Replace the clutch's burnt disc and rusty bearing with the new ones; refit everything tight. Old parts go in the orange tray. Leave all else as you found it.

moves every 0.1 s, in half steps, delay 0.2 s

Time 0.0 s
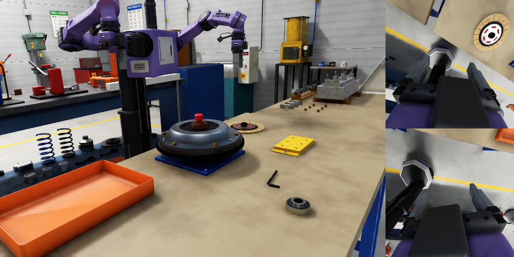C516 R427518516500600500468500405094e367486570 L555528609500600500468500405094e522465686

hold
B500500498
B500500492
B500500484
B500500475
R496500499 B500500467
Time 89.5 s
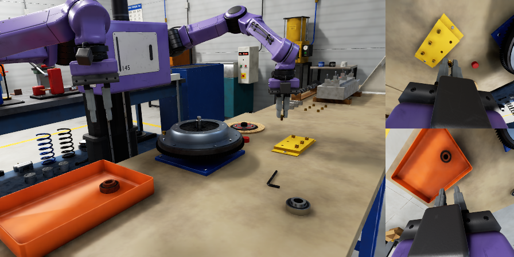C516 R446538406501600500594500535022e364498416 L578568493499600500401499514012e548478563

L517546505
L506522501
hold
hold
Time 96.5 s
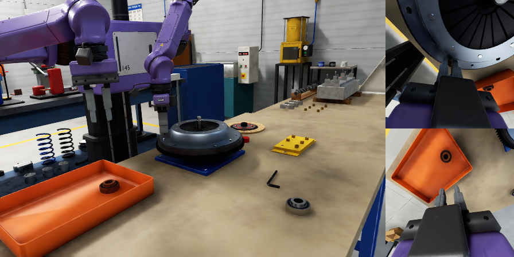C516 R446538406501600500594500535022e364498416 L472569480500600500524500403012e500448523

hold
hold
hold
L500488500
L500470500
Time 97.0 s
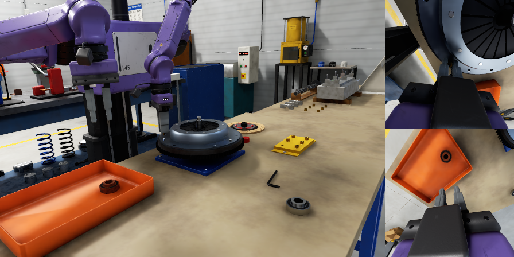C516 R446538406500600500594500535022e364498416 L472569480500600500537500407012e499447524

L504442501500502500500
L510418502502508500500e532468552
L526400502502516500500e550468567
L544398503500524500500e558474575
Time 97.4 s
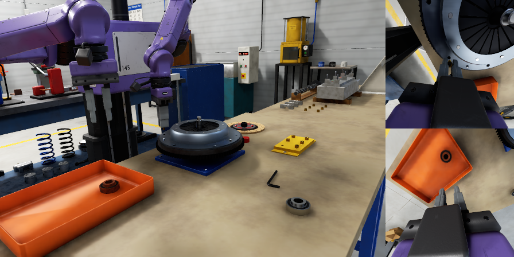C516 R446538406501600500594499535022e364498416 L472562479500600499537499407012e500445527

L568424505500530500500e566490568
L590458507502534500500e574508557
L616484507502542500500e584526553
L637496507500548500500e590538556
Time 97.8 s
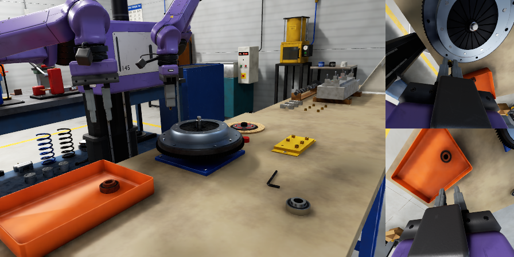C516 R446538406501600500594499535022e364498416 L481546480500600499522499403012e509440539

L649500509500552498500e587546559
L653502509500552498500e579552560
L652502511500552498500e570554556
L653502509500552498500e562556553
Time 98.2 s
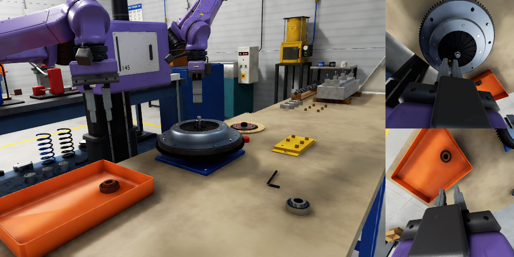C516 R446538406501600500594500535022e364498416 L509544481499600500489500401012e529448552

L653500509500552498500e553556547
L653502509500552498500e546558538
L651504509500552498500e540558529
L645512508500552498500
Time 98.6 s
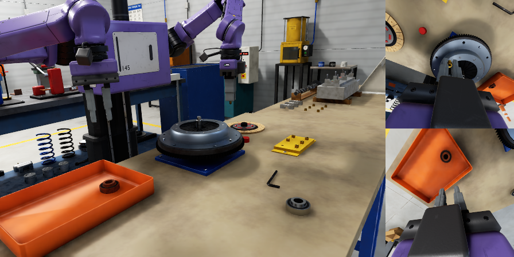C516 R446538406501600500594499535022e364498416 L536545483499600500457500410012e539459561

L629534505498548498500
L611560504498544498500
L589592503498538498500
L571616502500534498500e520580479
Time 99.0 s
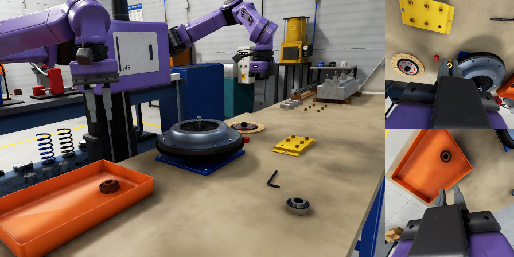C516 R446538406501600500594500535022e364498416 L560550485499600500432499427012e545469563

L557624501500530498500
L547618500498526498500
L535590500498520498500
L523560498498514500500
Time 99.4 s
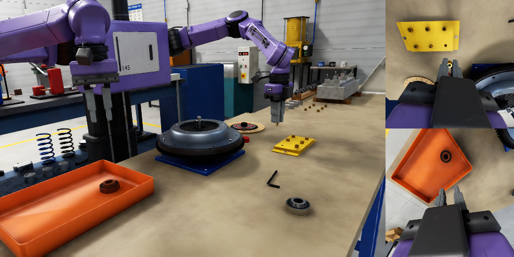C516 R446538406501600500594500535022e364498416 L571568486499600501420500440012e547480560

L511530498498508500500
hold
hold
hold
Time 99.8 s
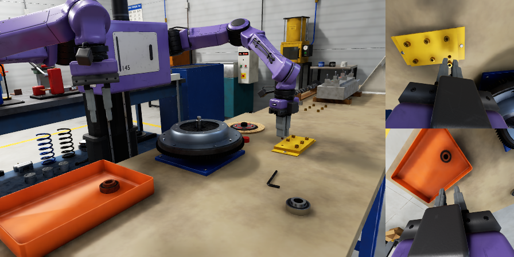C516 R446538406501600500594500535022e364498416 L575579486500600500415500447012e548488557

L500510498
L500522498
L500528500
L500526500
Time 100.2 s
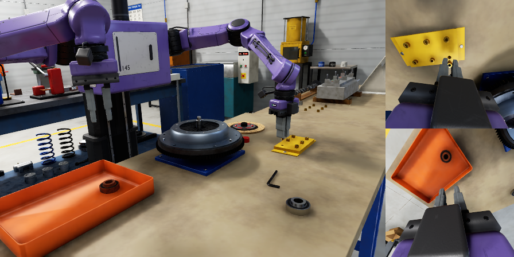C516 R446538406501600500594500535022e364498416 L575580485500600500415500447012e548488556

L500522500e500516500
L500518500
L500514500
L500510500
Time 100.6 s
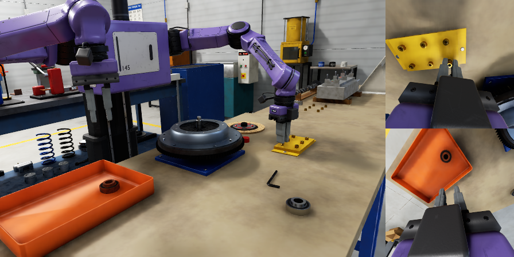C516 R446538406501600500594500535022e364498416 L575585485500600500415500447012e548492555

L500506500
hold
hold
hold
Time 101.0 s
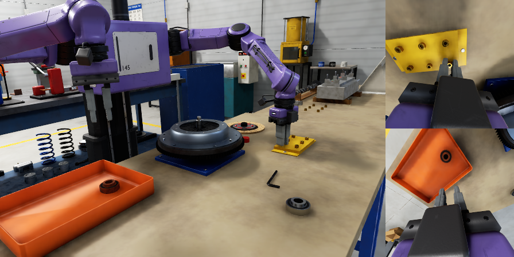C516 R446538406501600500594500535022e364498416 L575586485500600500415500447012e548493555

R507502507500510500478 L500500500500500500510
R515506517500524500500 L500498500
R533512532500548500500 L500490500
R547516546500570500500 L498478502
R559522559500588500500 L489454504500496500500
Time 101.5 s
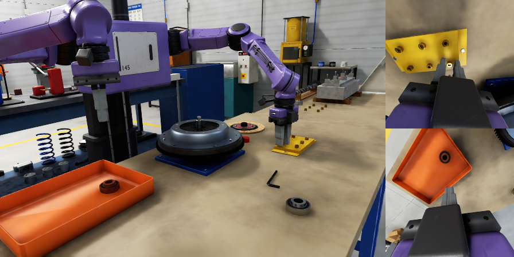C516 R448539408500600500597500526000e366499415 L575586485500600500415500447022e548492555

R564524564500598500500e569520477 L477432506500492500500
R566526566502602500500e575518478 L454412510500486500500
R566526566502604500500e578516481 L430408517500480500478
R566524566500604500500e578514485 L409422521500474500500
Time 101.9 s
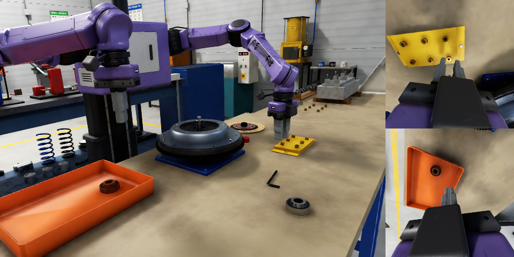C516 R458543418500600500596500472000e377502411 L572577486500600500417500444022e548485559

R568524568500604498500 L397442523502472500500e492442537
R568524568500604498500 L380460528502468502500
R568526566500604498500 L365468530502464502500
R568524564500602500500 L355470532502462502500e479442515
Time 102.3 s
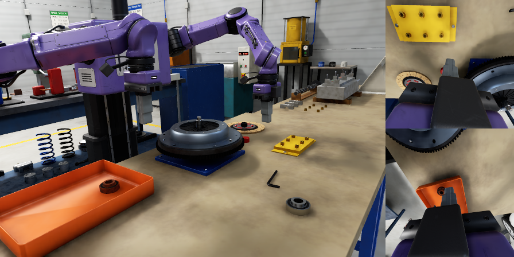C516 R470548430500600500560500420000e392504409 L556564489501600499427500432000e547473566

R566524566500602500500 L352472534502462502500e477442506
R562522563500598500500e582496508 L359474533502464502500e474446498
R557522558500590498500e573496510 L373476531500468500500e473448491
R545516544500570498500e557500512 L403482524500474500500
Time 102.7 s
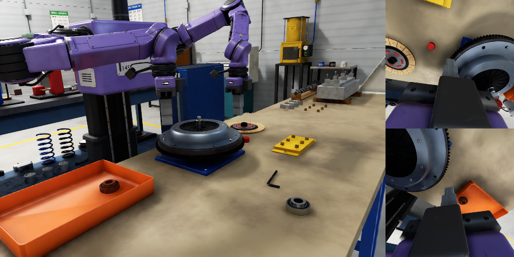C516 R483552442499600500500500400000e408502409 L531559495501600500444500417000e542462568

R532512530500548498500e537498508 L435488515500482502500
R516506515500526498500 L466494507
L486498502
hold
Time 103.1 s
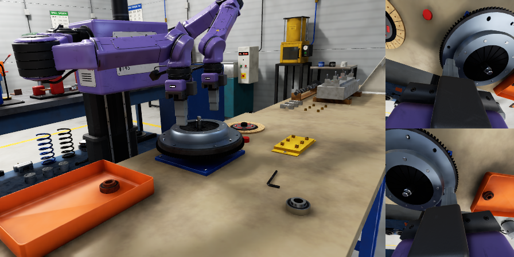C516 R490555450500600500460500408000e416502411 L515556499501600499457500410000e539457567

hold
R500510500 L498510502
R500524500 L500524502
R500544500 L500544500
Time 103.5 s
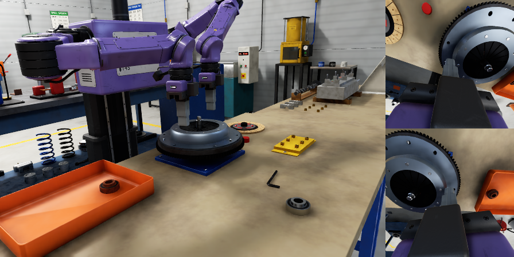C516 R491556450501600500458500409000e416502411 L514556499500600499458499409000e539457566

R500556500 L500556500
R500558500e499538506 L500558500
R500550500e499534506 L500550500
R502532502 L498532498
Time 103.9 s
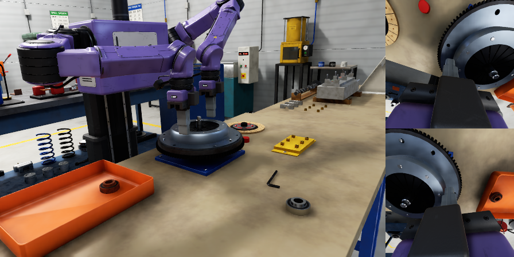C516 R491565450500600500458500409000e416507411 L514565499500600500458500409000e540460562

R503516507 L497516495
R504506513 L494506489
R506502515 L492502485
R506500513 L492500487e498506486
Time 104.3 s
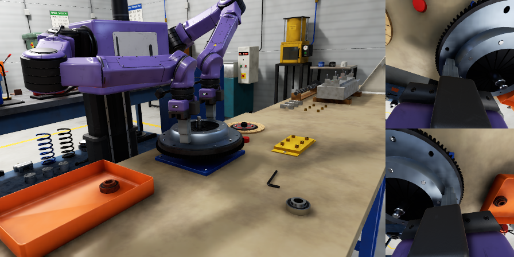C516 R491569451500600500458500409000e417510412 L513569498500600499458500409000e541462558

R508500515 L492500485e500506490
R507500517 Le500506490
hold
hold
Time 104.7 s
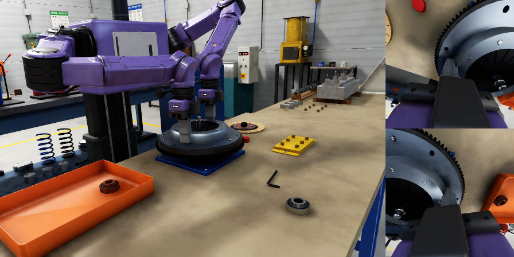C516 R491569451500600498458499409000e417509412 L513569498501600501458501409000e541462558

hold
R507498517 L491498482
R507494517 L491494482
R507486517 L491486482
R507476517 L491476482
R507468517 L490468484
R507460519 L490460484
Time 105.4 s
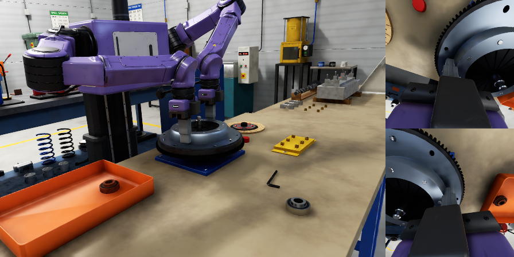C516 R491569451500600498458498409000e417509412 L513569498501600501458501409000e540462558

R507452519e510480500 L490454484
R507444519e510478500 L491444482
R505428519e507466497 L491428482
R505414519e507460497 L490412484
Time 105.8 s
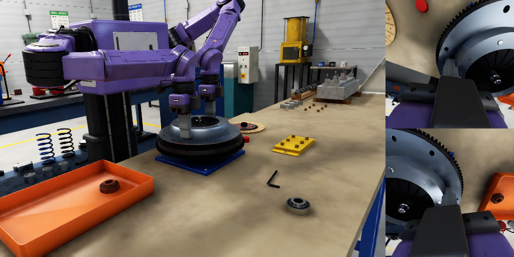C516 R491563451499600498458498409000e418506412 L513563498500600502458502409000e539459560

R505406521e512452500 L490406486
R504408523e510452500 L490408486
R505426521e512462502 L490426486
R505446521 L490446484
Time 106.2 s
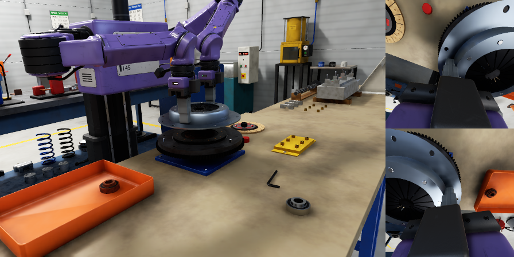C516 R492550451499600498458498409000e418498411 L513550498500600502458502409000e537454567

R505466519 L490466484
hold
hold
hold
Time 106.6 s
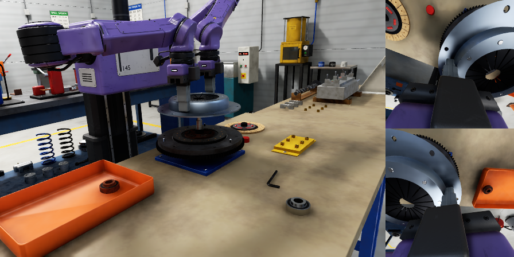C516 R492545450499600498458498409000e418495411 L513545498500600502458502409000e536452568

hold
B501500499
B502500496
B503500492
B504500489
B506500486
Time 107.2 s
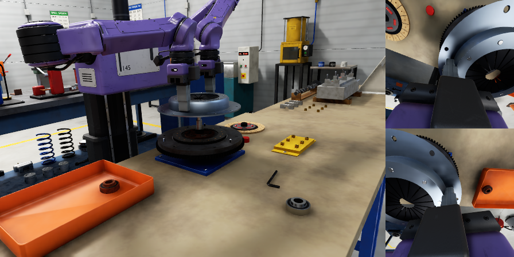C516 R491544450499600498458498409000e418495411 L513545497500600502458502409000e537452567

B507500485
B507500484
B507500484
B507500483
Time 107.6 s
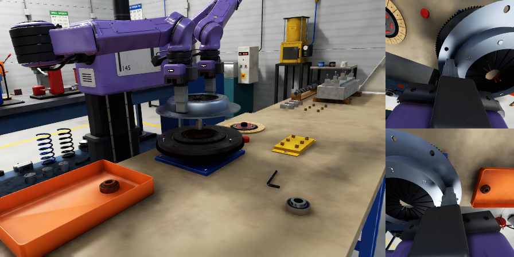C516 R490545445499600498454498411000e414495409 L513545492501600502454502411000e540452560

B507500484
R505486521 B506500486
B505500489
B504500491
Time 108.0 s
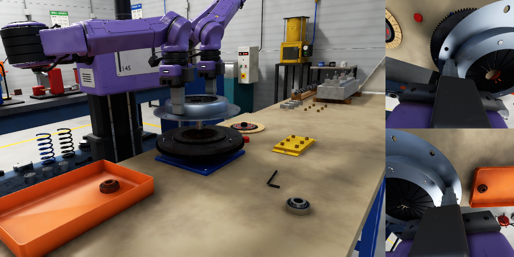C516 R487545440499600498450498414000e410495408 L513545485501600502450502414000e543452553

B503500494
hold
hold
hold
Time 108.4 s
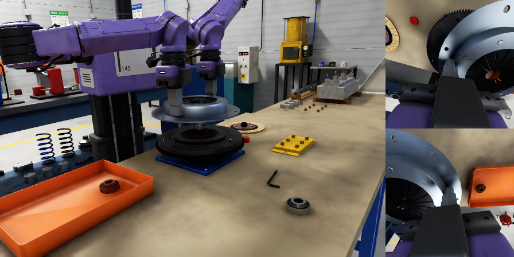C516 R486545438499600498448498415000e409495407 L513545482501600502448502415000e544452550

R508486512 L490484476
R511488496 L492484462
R517490468 L499486435
R521490445e500508500 L503488411496500501500e490512439
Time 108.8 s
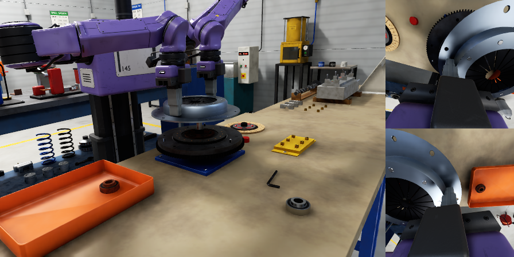C516 R486545437499600498448498415000e409495407 L513545482501600502448502415000e544452549

R527492425e502512500 L508492392e486520425
R528494417e508512501 L510494382e483526418
R530500416e512512502 L510498380e479530417
R530506418e518516503 L509504384e477536417
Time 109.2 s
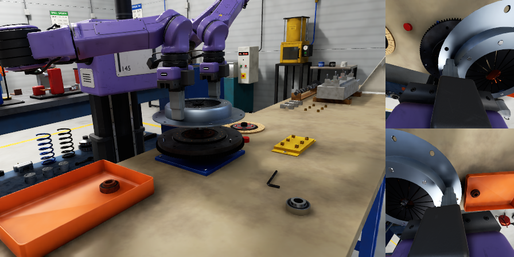C516 R489546423499600498448498415000e408498407 L516546468501600503448503415000e542456536

R530518420e521520506 L509514386e475544419
R529526422e527522507 L509522388e473552418
R529532424e531522509 L508528390e469560420
R529532424e537522510 L508530392e464566423
